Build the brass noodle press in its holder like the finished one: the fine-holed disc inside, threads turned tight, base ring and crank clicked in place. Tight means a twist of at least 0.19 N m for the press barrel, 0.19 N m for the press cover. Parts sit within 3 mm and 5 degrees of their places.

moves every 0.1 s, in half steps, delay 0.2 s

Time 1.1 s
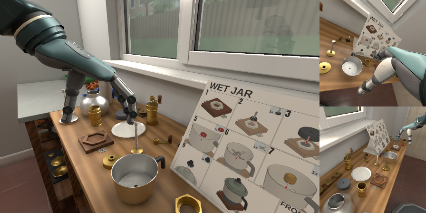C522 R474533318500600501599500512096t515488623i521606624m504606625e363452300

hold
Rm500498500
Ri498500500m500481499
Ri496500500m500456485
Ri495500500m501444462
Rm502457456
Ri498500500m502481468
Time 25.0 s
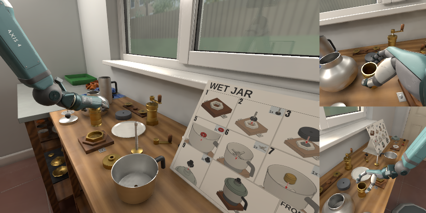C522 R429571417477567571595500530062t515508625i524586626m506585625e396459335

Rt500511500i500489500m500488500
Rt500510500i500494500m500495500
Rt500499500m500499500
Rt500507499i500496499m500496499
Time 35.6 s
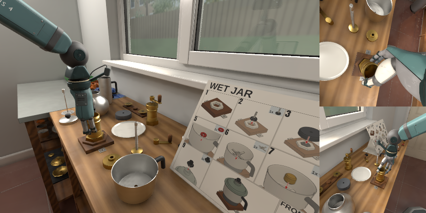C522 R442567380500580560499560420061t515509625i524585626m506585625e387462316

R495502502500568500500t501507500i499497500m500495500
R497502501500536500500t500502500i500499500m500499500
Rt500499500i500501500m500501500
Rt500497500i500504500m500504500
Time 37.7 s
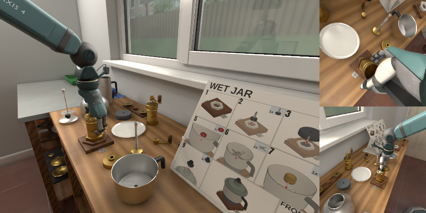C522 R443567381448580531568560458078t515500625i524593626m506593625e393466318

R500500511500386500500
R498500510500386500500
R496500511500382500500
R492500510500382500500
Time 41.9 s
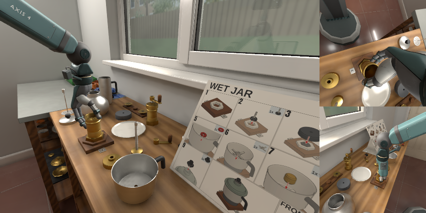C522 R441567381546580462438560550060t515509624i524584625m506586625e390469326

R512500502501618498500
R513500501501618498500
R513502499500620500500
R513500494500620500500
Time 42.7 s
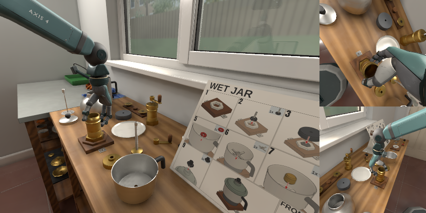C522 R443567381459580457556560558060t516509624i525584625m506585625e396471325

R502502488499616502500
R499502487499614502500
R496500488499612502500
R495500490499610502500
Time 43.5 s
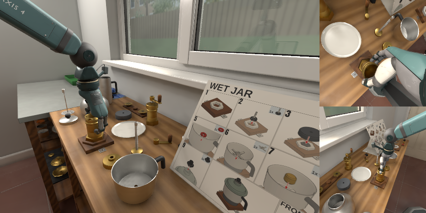C522 R443568380462580547551560438060t515509624i525584625m506585625e390463316

R489502500500604500500
R491500501500600500500
R490500503500586500500
R494502504500566500500t500508500i499496500m501496500
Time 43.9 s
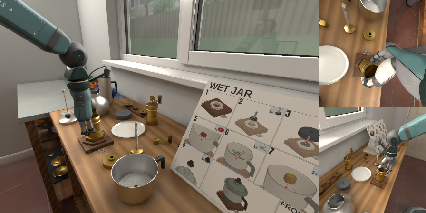C522 R442568380506580560492560421060t515509624i524584625m506585625e387462316

R497500503500538500500t500503500i500498500m500499500
Rt500499500i500501500m500501500
Rt500497500i500503500m500503500
Rt500495500i499505500m500506500
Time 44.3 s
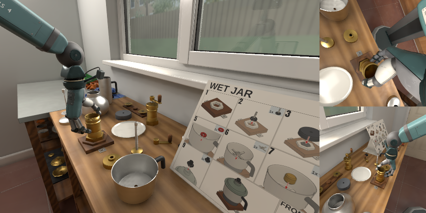C522 R442568380529581552461559430061t515509624i525584626m506585625e386462317

Rt500491500i499510500m500509500
Rt500493500m500505500
R501500498t500496500i500504500
hold
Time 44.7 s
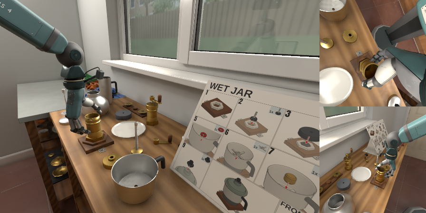C522 R442568380529580552461560430075t515502624i524592626m506592625e386462317

Ri500499500
hold
hold
R503500499500476500500
R505500498500446500500
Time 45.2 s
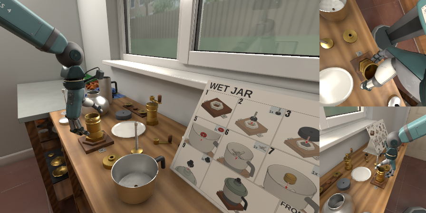C522 R442568380529580552461560430079t515500624i524594626m506593625e386462317

R507500498500422500500
R509500499500406500500
R511500500500398500500
R512500502500396500500
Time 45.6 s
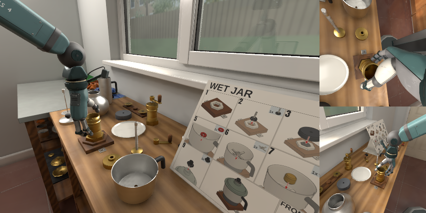C522 R442568380497580560503560420079t515500624i524594626m506593625e388462316

R510500506503396499500
R508500507503394499500
R506500507500392500500
R505500508500390500500
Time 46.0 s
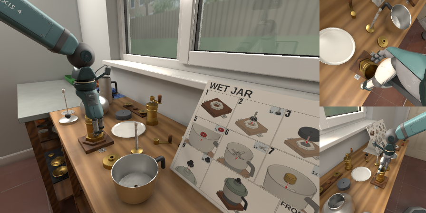C522 R443568381456580541559560446079t515500624i524594626m506593625e392465317

R504500512500388500500
R499500513500386500500
R498500512500384500500
R496500509500384500500
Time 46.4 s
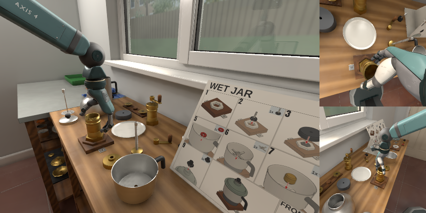C522 R443568381441580488578560515079t515500624i524594626m506593625e396469322

R493500508500382500500
R491500507500382500500
R489500506500382500500
R488500504500382500500
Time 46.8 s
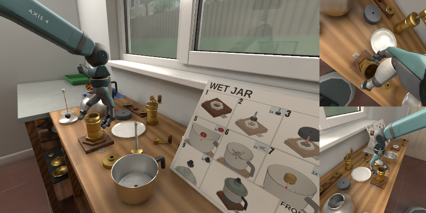C522 R442568381466580450545560566079t515500624i524594626m506593625e396472326

R489500500500380500500
R488500498500380500500
R489498496500382500500
R491498495500384500500
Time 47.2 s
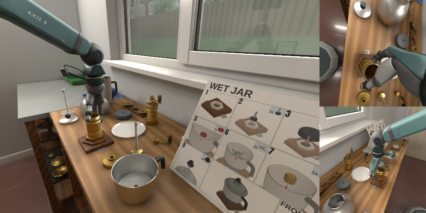C522 R442568381517580442478560577079t515500624i524594626m506593625e393471328

R493500491500386500500
R495500490500386500500
R495500490500386500500
R498500489499390502500
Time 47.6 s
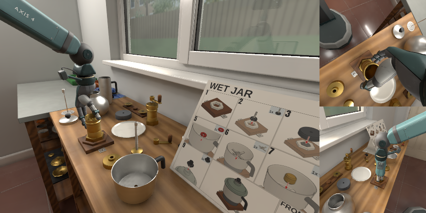C522 R442568381555580476427560533079t515500624i524594626m506593625e389467325

R502500490499392502500
R504500491500396500500
R503500493500410500500
R503498493500432500500t500507500i500495500m500494500
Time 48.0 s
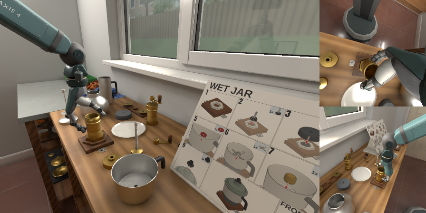C522 R442568381556580523426560470079t515500624i524594626m506593625e386464320

R503500497500462500500t500512500i500489500m500489500
Rt500508500i500494500m500494500
Rt500505500i500499500
Rt501506500i499500500m500498500
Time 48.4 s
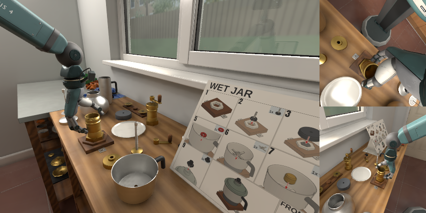C522 R442568380546580539439560448063t515508624i524586626m506586625e386463318

R500500500i499498500m500497500
Rt500509500i500495500m500494500
Rt500510500i500495500m500493499
R500500500500500500500t500511500i500495500m500492499
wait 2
R499500502500526500500
R496500505500554500500
R496500509501580498500
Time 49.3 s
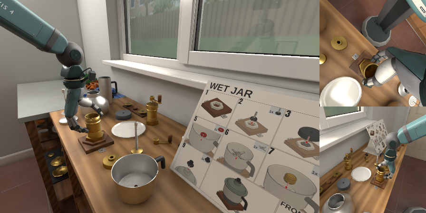C522 R442568380546580538438560449061t515510624i524585626m506586625e386463319

R498500510501598498500
R500502511501606498500
R502502511501610498500
R504502512501612498500
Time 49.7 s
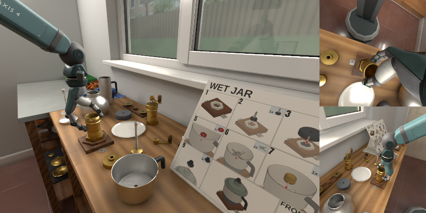C522 R441568381560580497420560503061t514510625i524585626m507586625e387465323

R506502511501614498500
R510502508501616498500
R510502506501616498500
R511502504501618498500
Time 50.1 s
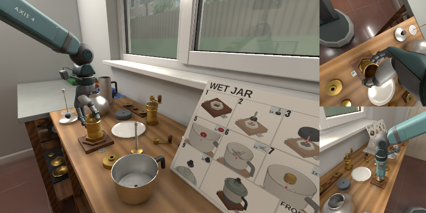C522 R442568381542580457443560556061t515509625i524585626m507586625e391470327

R513502501501620498500
R513500499500620500500
R513500494500620500500
R511502494500618500500
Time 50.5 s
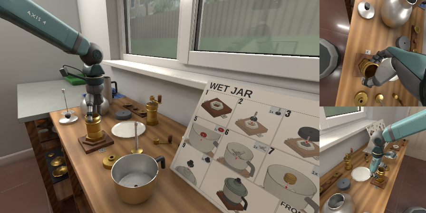C522 R442568382488580441517560578061t515510625i524585626m507586625e395472327

R510502491500618500500
R509500488500618500500
R505500487499618502500
R502502488499618502500
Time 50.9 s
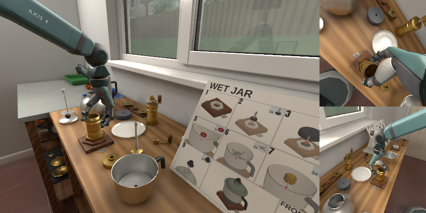C522 R443568381451580467567560545061t515509625i524585626m507586625e396470324

R501502487499614502500
R496500488499612502500
R495502490499612502500
R493502491499610502500
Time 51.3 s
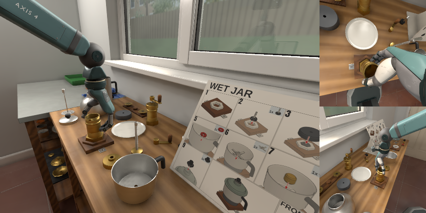C522 R443568381442580517577560479061t515509625i524585626m507586625e394466319

R492500493499606502500
R491502495499606502500
R489502496500606500500
R490500498500604500500t502511499
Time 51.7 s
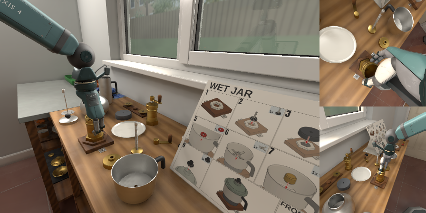C522 R442568380472580553537560430061t515509625i524585626m506586625e389463316

R489500500499600502500
R490502503500586500500
R495500502500566500500t501508500i499498500m500495500
R497500501500538500500t500503500i500499500m500499500
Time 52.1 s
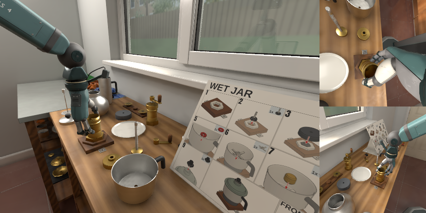C522 R442568380520580557473560425061t516509624i524585626m506585625e387462317

Rt499499500i500501500m500501500
Rt499497500i500503500m500504500
Rt500495500i500505500m500506500
Rt500492500i500508500m500507500
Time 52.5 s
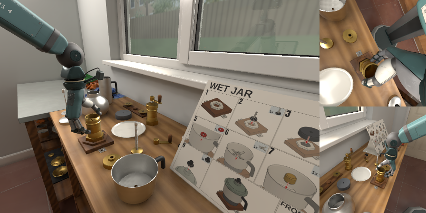C522 R442568380529580552461560430063t515508624i524585626m506586625e386462317

hold
Rt500496500i499503500
hold
hold
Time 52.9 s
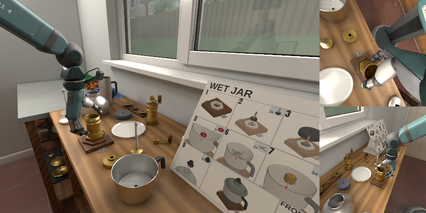C522 R442568380529580553461560430078t515500624i524593626m506593625e386462317

R503500499500476500500
R505500498500446500500
R509500499500422500500
R511500500500406500500
R511500500500398500500
